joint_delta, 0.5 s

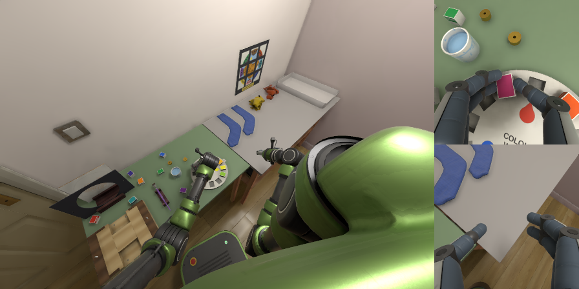R joints 54 -11 130 44 -94 61, 401 -500 942, 52 -48 -71, -51 -84 19, 60, tips 0 -39 145, 12 38 147, -12 38 147. L joints -46 22 73 -23 -60 157, 568 -113 822, 41 46 -79, 51 -83 -22, 18, tips 0 18 145, 12 -15 146, -12 -20 146. Torso joints 612. Base. Camera 100 -35 1610, 55 -26 -79, -43 -90 0

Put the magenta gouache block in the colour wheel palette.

R500500500500500500499t500500500i500500500m500500500 L501500490498510503485t500497499i500500500m500505499 B500500500
